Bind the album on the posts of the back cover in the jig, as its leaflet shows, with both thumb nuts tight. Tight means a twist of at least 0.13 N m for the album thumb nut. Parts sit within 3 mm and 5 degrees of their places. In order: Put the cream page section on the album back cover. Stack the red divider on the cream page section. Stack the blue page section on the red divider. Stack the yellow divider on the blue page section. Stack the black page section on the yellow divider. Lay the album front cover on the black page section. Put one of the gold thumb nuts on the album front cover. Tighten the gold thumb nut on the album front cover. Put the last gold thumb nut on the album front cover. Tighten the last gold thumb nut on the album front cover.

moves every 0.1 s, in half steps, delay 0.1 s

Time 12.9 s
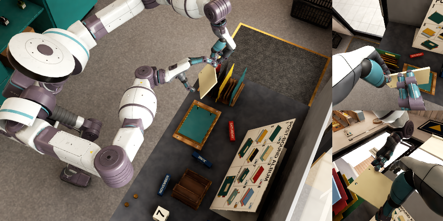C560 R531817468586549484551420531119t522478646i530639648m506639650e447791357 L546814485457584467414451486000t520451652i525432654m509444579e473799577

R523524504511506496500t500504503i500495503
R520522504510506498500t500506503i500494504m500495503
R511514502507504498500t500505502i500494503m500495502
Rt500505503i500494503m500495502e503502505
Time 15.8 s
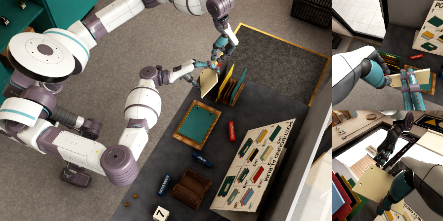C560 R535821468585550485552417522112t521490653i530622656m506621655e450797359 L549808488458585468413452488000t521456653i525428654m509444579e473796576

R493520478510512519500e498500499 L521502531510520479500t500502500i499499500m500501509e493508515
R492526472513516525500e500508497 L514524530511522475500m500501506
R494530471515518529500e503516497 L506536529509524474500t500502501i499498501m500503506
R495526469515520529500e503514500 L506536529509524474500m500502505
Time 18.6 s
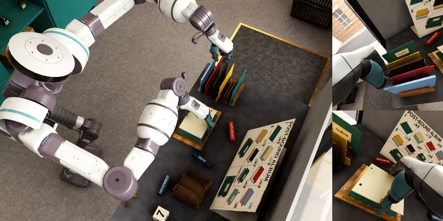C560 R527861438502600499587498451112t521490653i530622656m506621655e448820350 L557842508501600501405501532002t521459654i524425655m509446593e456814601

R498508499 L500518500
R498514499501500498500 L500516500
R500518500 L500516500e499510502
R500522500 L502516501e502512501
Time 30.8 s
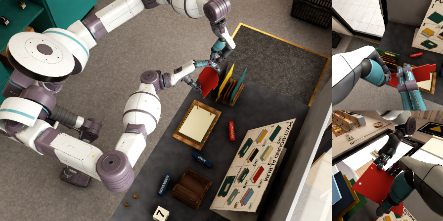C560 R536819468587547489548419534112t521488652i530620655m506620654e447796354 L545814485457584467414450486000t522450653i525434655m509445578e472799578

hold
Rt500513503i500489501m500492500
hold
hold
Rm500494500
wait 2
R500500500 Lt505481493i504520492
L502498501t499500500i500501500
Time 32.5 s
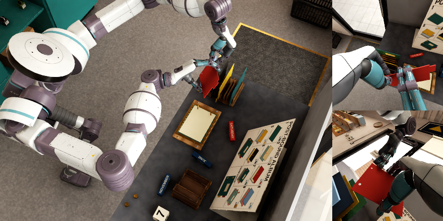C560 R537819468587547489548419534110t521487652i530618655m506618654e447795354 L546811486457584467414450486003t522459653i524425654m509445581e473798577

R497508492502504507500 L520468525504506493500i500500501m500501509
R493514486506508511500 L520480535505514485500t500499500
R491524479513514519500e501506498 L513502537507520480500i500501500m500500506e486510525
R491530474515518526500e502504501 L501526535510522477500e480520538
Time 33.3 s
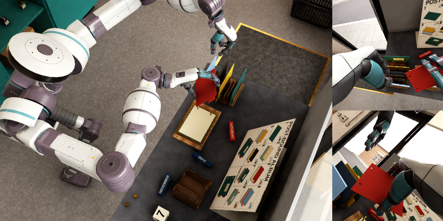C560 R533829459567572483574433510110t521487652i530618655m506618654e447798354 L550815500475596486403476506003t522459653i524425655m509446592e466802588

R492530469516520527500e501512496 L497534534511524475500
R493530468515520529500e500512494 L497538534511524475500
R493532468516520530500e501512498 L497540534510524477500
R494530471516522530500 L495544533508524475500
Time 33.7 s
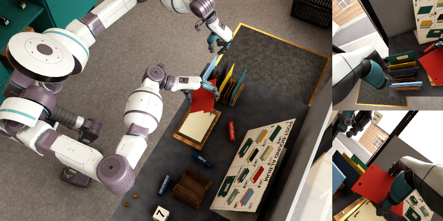C560 R531836452549586484586449491110t521487652i530618655m506618654e447800352 L550823508492600497403492522003t522459653i524425655m509446593e458807598

R495532469515522529500 L496558526506518481500
R495530469515520529500 L498566517505512488500
R495534466515520529500 L501566508
R494534464516520527500 L500554503
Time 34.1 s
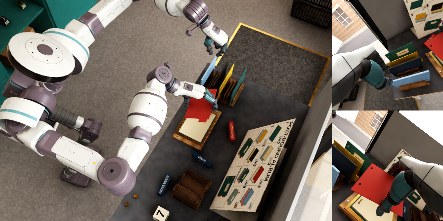C560 R529844446528595489592470473110t521487652i530618655m506618654e447805351 L550835512501600502405501532003t522459653i524425655m509446593e452813604

R494532464516522527500e498518493 L500530500
R495534466515520529500e497516492 L500510500498500499500e499508504
R495542469513518525500
R495556475511514520500
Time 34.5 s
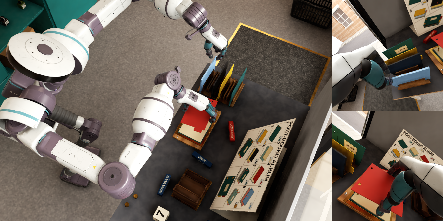C560 R527852439508600497590491458110t521487652i530618655m506618654e447810349 L550840512501600501405501532003t522459653i524425655m509446593e451814605

R499554486507508514500
R500548494
R500528500
hold
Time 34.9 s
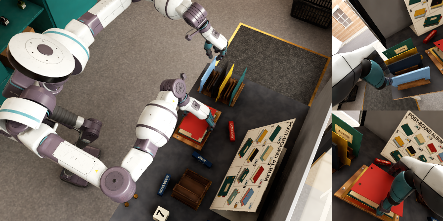C560 R527861437502600500589498455110t521487652i530618655m506618654e447816348 L550840512501600501405501532003t522459653i524425655m509446593e451814605

hold
R500500500
hold
hold
hold
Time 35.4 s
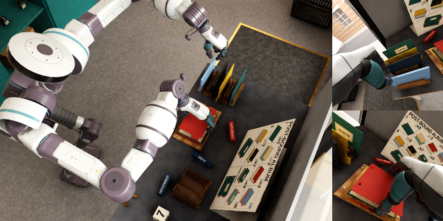C560 R527861437502600500589498455110t521487652i530618655m506618654e447816348 L550839512501600501405501532003t522459653i524425655m509446593e451814605

R500500500
Re498490499
hold
hold
hold
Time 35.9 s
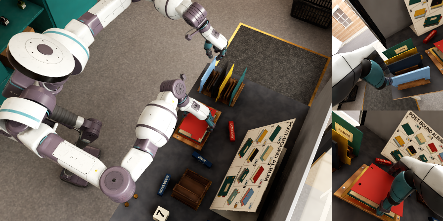C560 R527861437502600500589498455110t521487652i530618655m506618654e447815348 L550839512501600501405501532003t522459653i524425655m509446593e451814605

R500506500503502500500 L500508500
R500512500 L501516498
R500516500502502501500 L501522498
R500514500 L501524498
R499514502 L500522500
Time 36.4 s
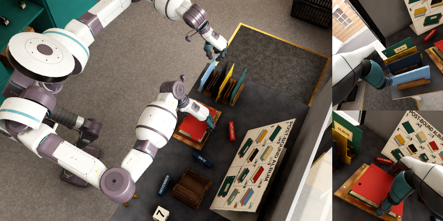C560 R527864437502600501589499453110t521487652i530618655m506618654e447817348 L550843512501600501405501532003t522459653i524425655m509446593e451815606

R499516502 L499518502
R500520500 L500514500
R500520500t500512503i499491501 L500514500
R500514500 L500510500
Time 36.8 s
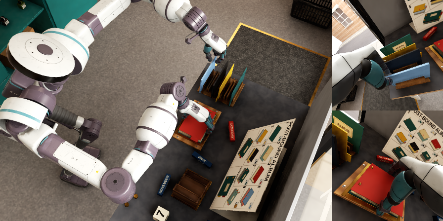C560 R527867437502600501589499454110t521487652i530618655m506618654e447819348 L550846512501600501405501532003t522459653i524425655m509446593e451816606

R500506500 L500504500
hold
hold
hold
Rt500510503i500493501m500497500 Lt500498500i500501500
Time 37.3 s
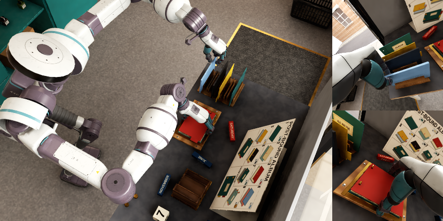C560 R527868437502600501589499454110t521487652i529618655m506617654e447820348 L550847512501600501405501532003t522459653i524425655m509446593e450816606

R500498500t500503501i500498500m500499500 Lt500495500i501504500
R500496500t501500500i500501500m500501500
Rt500500499 Lt500495500i501504500
R500496500t500500499i500501500m500501500 Lt500495500i500504500
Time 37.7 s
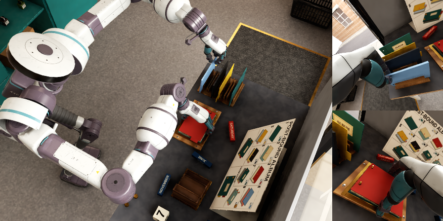C560 R527868437502600501589499453113t522486652i529619654m506619654e447820348 L550847512501600501405501532000t522454653i525429655m509446593e451816606

Rt499499499i500501500m500501500 Lt499500500i500504500
R500496500t500497498i500503500m500503500 Lt500494498i500506498m500500499
R500494500t500493496i500508500m500508500 L500498500t502479492i503519492m500500497
R500478500t500490495i500514497m500515498 L500480500t504465484i506531484m500501496
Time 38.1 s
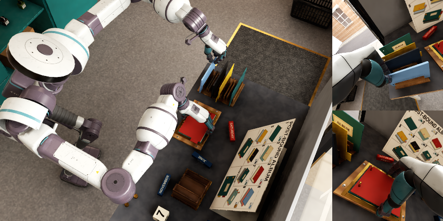C560 R527867437502600501589499453119t522482649i529625655m506623655e447819348 L550847512501600501405501532000t521453653i525432655m509446592e451816606

R499456502500500497500t500489494i500514494m500517495e500474503 L500456500t505462481i507534481m500500496
R493428508497496492500t497493496i500512494e499458502 L500434500i507534481m500500496e506488490
R488410516493492486500t500498498e497446503 L497420500t506463482m500500496e510482485
R483414523489486480500t501501501e496446505 L497404500m500500496e513470482
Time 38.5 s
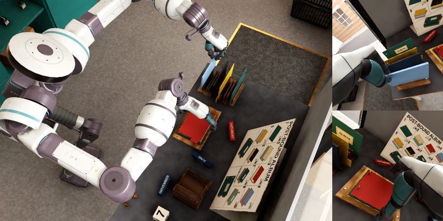C560 R526854439507600499590493456119t520472643i529636651m506639650e446812348 L550836512502600501405501532000t521451652i525432654m509446586e452813604

R478426529484484473500t505502501 L498392499m500500496e520464477
R475434529482482472500t502502502i501505497 L500388494499498504500e525464471
R477434530484482470500t500502502i501505497 L499396489496494507500m500500496
R478436529484482470500t498503502i501505497 L498434475495486515500
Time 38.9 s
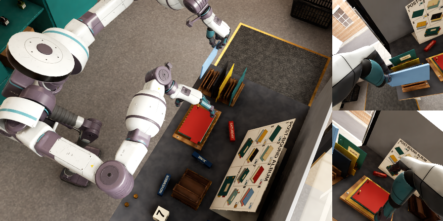C560 R522839444528596490590470469119t523475646i530637651m506640650e445801349 L550813511499600499405500530000t521451652i525432654m509446582e456805599

R477436530484482470500i500505497 L497474463493478523500
R478434529482482472500t499502500i500505497 L498500456491474526500m500498498
R478436529482482472500i500505497e490456505 L498504456491474526500
R478436529484482470500i500505497e489458504 L496508459491474526500
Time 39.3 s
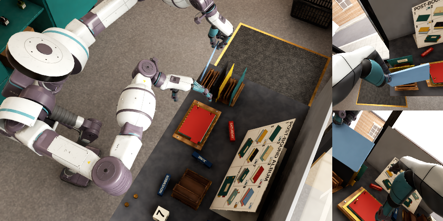C560 R518825450549586483585449486119t522478647i530637651m506640650e444793350 L549810502483598491402484514000t521451652i525432654m509444579e463801591

R475434529484482470500i500505497e487458502 L496508459489474528500
R478434529484482470500i500505497e486458501 L496508459489474528500
R481440528484482470500i500505497e487464502 L494510458491476526500
R491456535484484470500e497474510 L494510458491476526500
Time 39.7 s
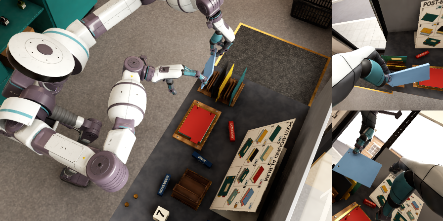C560 R514811456569570482572431503119t521478647i529637651m506640650e441785351 L547812493467592479406466498000t521451652i525432654m509444579e469800583

R505476544485482471500i501505497e506486518 L496508459489476525500
R527512558484482473500i501505497e522506530 L496508468492480522500
R549540560485484474500e534524543 L500506479494486516500
R559554548490490481500i500505497e536534538 L499504489496492507500
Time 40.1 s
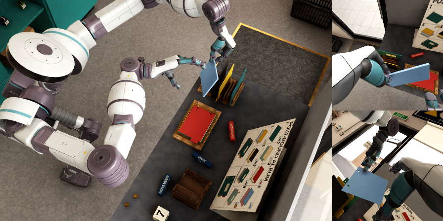C560 R519810467583553483556419519119t521477646i530637651m506640650e445785357 L545813486457585469413452487000t521451652i525432654m509444579e473800578

R562548527495494488500i500505497e526534522
R553536506i500505497e515528507
R538526496i500505497e509524502
R522516493i500505497e502514494
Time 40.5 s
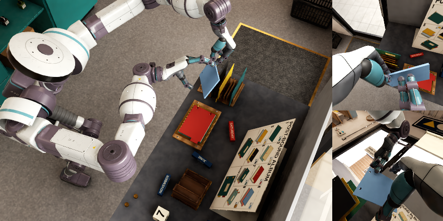C560 R530818470586548484551417523119t521478646i530637651m506640650e449790361 L545814485457584467414451486000t521451652i525432654m509444579e473800578

Ri500505497
R503500500500498500500i500505497 L502500501499500502500
Ri500505497 L500500500
hold
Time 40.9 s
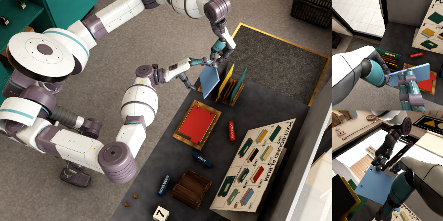C560 R531819470586548485551417523119t521478646i529637651m506640650e449791360 L545814485457584467414450486000t521451652i525432654m509444579e473800578

hold
Ri501505497
Ri501505497 Lt507464483
L499500502
Ri500505497
Ri500505497
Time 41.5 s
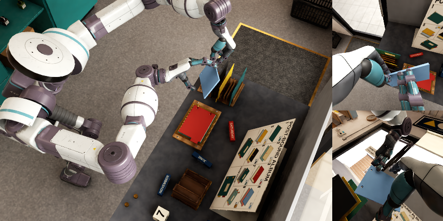C560 R531819470586548485551417523119t521478646i530637651m506640650e449791360 L545814485457584467414450486000t521451652i525432654m509444579e473800578

Ri500505497
Ri500505497
R504500498500498500500t500503502i500490504m500495502
R514502496497494500500t500504503i500488504m500494503
R522504493496490499500i500491503m500494503
R525504492494488498500t500504503m500495503
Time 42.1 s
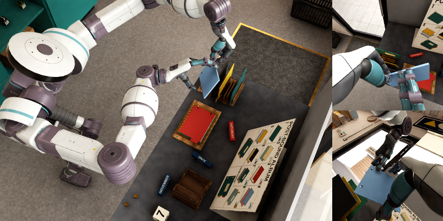C560 R533819469587548487550417526119t521480649i530626655m506635652e448792358 L545813485457584467414450486000t521451652i525432654m509444579e473800578

R519504493t500505503i500496500m500495502e492498485
R510502495498496499500t500506503m500495502
Rt500507502i500496499m500495500 L499498502
Rt500505502i500496500m500495500
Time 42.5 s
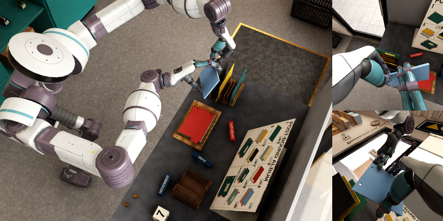C560 R537820468588547490548417530118t521486652i530621655m506629655e447791356 L545814485457584467414450486000t521451652i525432654m509444579e473800578

Ri500501500m500495500
Rm500495500
Rt500498499m500495500
Rm500495500
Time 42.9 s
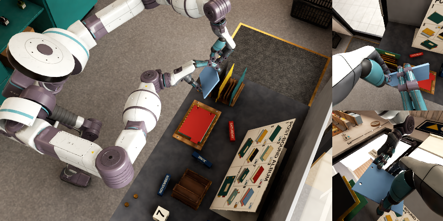C560 R536820468588547490548417530114t521488653i530623654m506622654e447791356 L545813485457584467414450486000t521451652i525432654m509444579e472800578

Rt500506502i500497501m500500501
Rt500512503i500494501m500499500
Rt500515504i500492501m500497500
Rt501513503i500492501m500495500 Lt508464483
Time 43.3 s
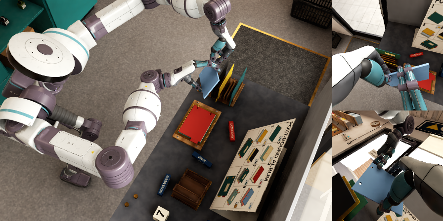C560 R536820468588547490548417530111t521490653i530621655m506622655e447791356 L545813485457584467414450486000t521451652i525432654m509444579e473800578

Rt501513503i500491501m500495500
hold
Rm500495500
hold
hold
R499498502
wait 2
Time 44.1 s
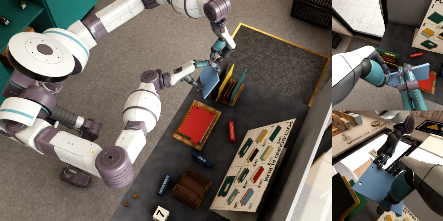C560 R536820468588547490548417530110t521490653i530620654m506621654e447791356 L545813485457584467414450486000t521451652i525432654m509444579e472800578

hold
Lt504481493i503518493
R500498503 L501498498t500501500i500501500
R500496503 Li500499500
L500498500
R502496501 L500498500t501500500i500500499
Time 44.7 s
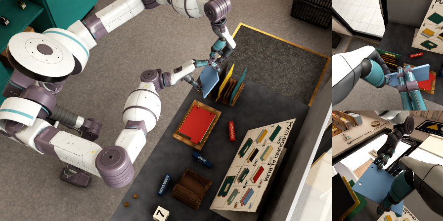C560 R536819469588547490548417530110t521490653i530620654m506621654e447791357 L545813485457584467414450487000t520453653i525430655m509444579e473800578

L502498501i500500499
R502496501 L502498501t501503500i499497500
L502496501
R500500500 L508482507t501503499i500498500
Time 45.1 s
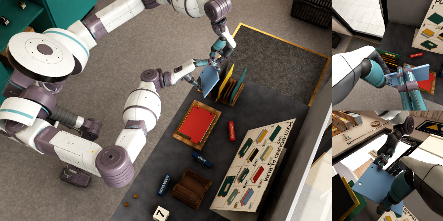C560 R537819469588547490548417530110t521490653i530620654m506621654e447791357 L546812486457584467414450487000t521456653i524428654m509444579e473799577

R500502497502500501500 L518470513501502498500t500501500i501500500
R497508492503504505500 L530468520504508493500t500501500i500500501m500499504
R495514485505508512500 L539478523505514485500t500501501i499499501m500502508
R493524478511514520500e500504497 L538502520507518480500i499499500m500501505
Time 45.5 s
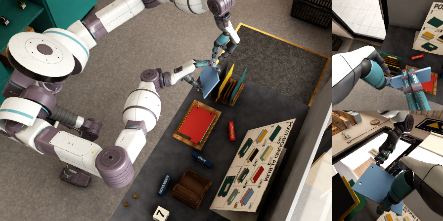C560 R536820467585551488552419527110t521490653i530620654m506621654e447792356 L551807489459586471411455490001t521457653i524427655m509444583e473796575

R491528474515518526500e500502497 L534524516510522477500m500501507
R491532471515520529500e501508498 L529538515511524472500i500499500m500500507e494520519
R492530469516520530500t501512503e500506497 L529536515511524472500e490522523
R491530468516520530500 L529538515509524474500m499500503e492524522
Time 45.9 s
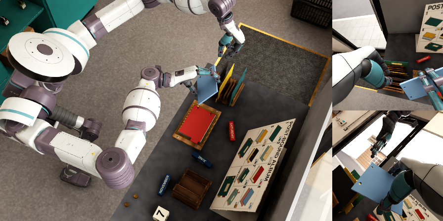C560 R534828461572568485569429510111t521489653i530620654m506620654e447794355 L559813493471594484404471503002t521458653i524426655m509446591e472799578

R492526469516520530500 L529536515509524474500e489526525
R492530469515520531500 L528538513509524474500m500500501
R493530468515520531500 L529538515509522474500
R493530468515520529500 L528540516509522474500
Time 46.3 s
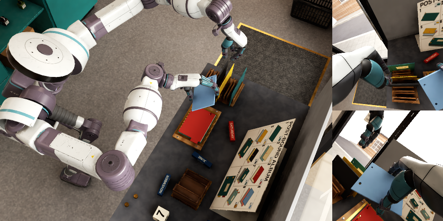C560 R532835454553583485584446492111t522489653i530620654m506620654e447796354 L565821497487599495402488518002t521458653i524426655m509446593e470804582

R495530466515520529500e500512494 L527544515508522475500
R495530466515520529500 L521558513506518481500
R493530468516520530500 L513568509503512487500e488534524
R493532468515520531500 L507568504e494536516
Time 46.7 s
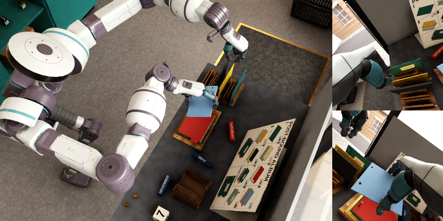C560 R529842448532594489590466475111t522489653i530620654m506620654e447800352 L570832500500600501405500531002t521458653i524426655m509446593e468809587

R495530466515520531500e499520492 L503554500
R493532465516520530500e499518492 L500530500500500500500e496510505
R494526464516520527500e495516490 Le502502501
R491546468513518527500t499512503e501530493
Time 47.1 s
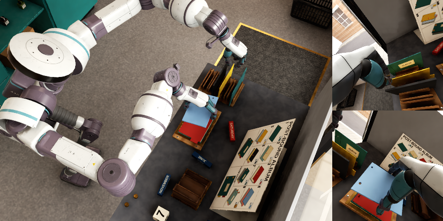C560 R527849441510599497591489459111t522489653i530620654m506620654e447805350 L571840500501600501405501531002t521458653i524426655m509446593e467812589

R497552473510514522500e499530492 L501500498
R500556484507508514500
R500548494
R499530502
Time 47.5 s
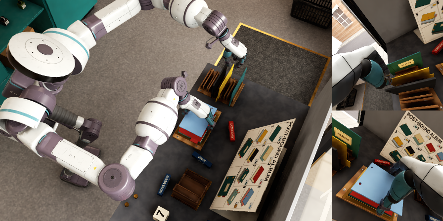C560 R526859437499600502588502453111t521489653i530620654m506620654e446811348 L571840500501600501405501531002t521458653i524426655m509446593e467812589

R499510502498500499500
L499498502
hold
L500502500
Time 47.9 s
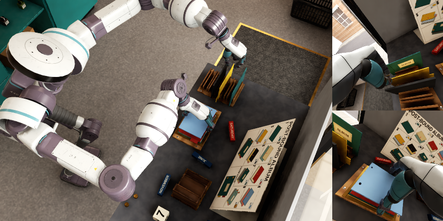C560 R526861437500600501588501453111t521489653i530620654m506620654e447812349 L571839500501600501405501531002t521458653i524426655m509446593e467812589

R500504500 L500508500
R500510500 L500516503
R500514500499500502500 L499520504
R500516500 L500520503
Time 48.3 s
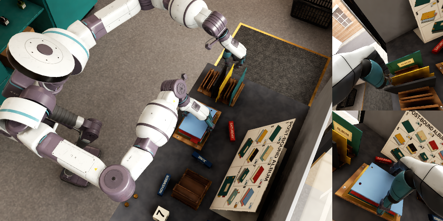C560 R526862437499600501588501453111t521489653i530620654m506620654e447813349 L571842500501600501405501531002t521458653i524426655m509446593e466813589

R500516500 L500518500
R500518500 L500516500
R500520500e498504496 L498516499
R500522500 L500514500
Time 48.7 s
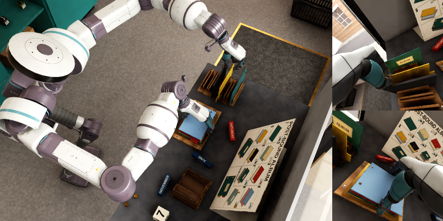C560 R526866437499600501588501453111t521489653i530620654m506620654e447815349 L571846500501600501405501531002t521458653i524426655m509446593e466814590

R500514500 L500510500
R500504500
hold
hold
R500498500t500506501i500496501m500498500 Lt500496500i500504500
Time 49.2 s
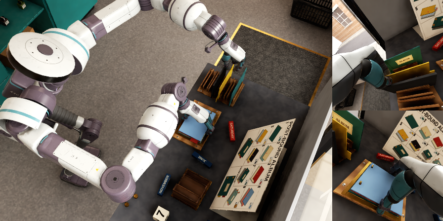C560 R526868437499600501588501453111t521489653i530620654m506620654e447815349 L571847500501600501405501531002t521458653i524426655m509446593e466815590

R500498500t499500500i500499500m500499500 Lt500494500i500505500
R500496500t500499500i500501500m500501500 Li501506500
R500496500 Lt500495500i501506500
R500496500t500499500i500502500m500502500 Lt500499500i500503500
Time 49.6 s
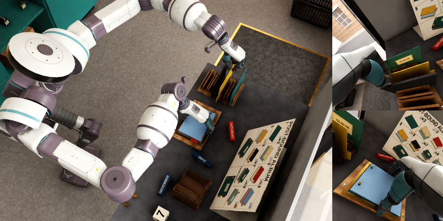C560 R526868437499600501588501453113t521488652i530621654m506621654e447815349 L571847500501600501405501531000t521452654i525431656m509446593e466815590

R500498500i500502500m500503500 Lt502485495i503515494m500500498
R500498500t500496498i500505500m500508500 L500500500t504471487i506528486m500501496
R500494500t500491497i500510498m500511499 L500496500t505462481i507536480
R500476500t500490495i500511496m500512497 L500478500m500500496
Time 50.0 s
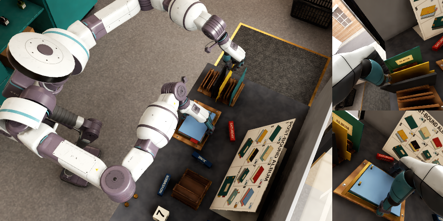C560 R526867437499600501588501453119t521484651i530629654m506629654e447815349 L571847500501600501405501531000t521449653i525434655m509446589e466815590

R499454502500500497500t500488494i500510495m500510495 L500456500m500500496
R493426505497494492500t500494496i500507496e494454500 L497434500m500500496e504482493
R487408510490490487500t501499499 L497420500m500500496e509478487
R480406514487484478500t501502501 L499404502e512466484
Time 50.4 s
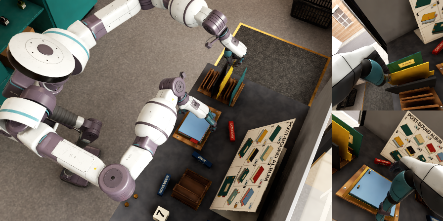C560 R525853438505600498590495456119t521474646i530639649m506639649e446807348 L571835500502600501405501531000t521449652i525434655m509446584e467811588

R473422519485482474500t500502500 L500394500t506465482m500500496e512462476
R475422520484480473500t500502500 L497386495499498502500
R473428519484480473500 L488400492499494507500i507536480m500499497
R474428518482478472500 L479434487494486516500
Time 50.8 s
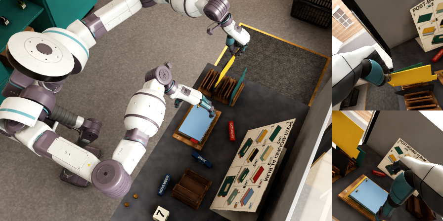C560 R521837442525596489592473470119t522477647i530639649m506639649e443797347 L570813500500600500404500529000t521449652i525434655m509446580e469802583

R474426518482478472500 L469472481492480522500
R476426519484480473500e479456490 L463500479491476526500
R476428519485480471500e478458492 L461506477489474528500
R473426519485478471500e475460489 L461510477491474529500
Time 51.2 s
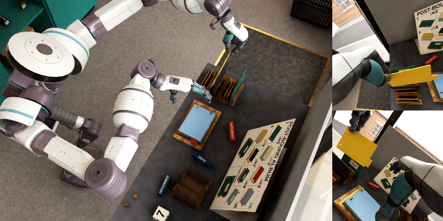C560 R516821445546587483587452489119t522477647i530639649m506639649e439788345 L562810495483598491402485514000t521449652i525434655m509445579e471799580

R474428518484478473500e475464486 L460508476491474529500
R476426516482480472500e475462489 L460508476491474526500
R477430517484480470500e475468486 L460510479491474526500
R482438524485478471500e478474489 L460512479489476528500
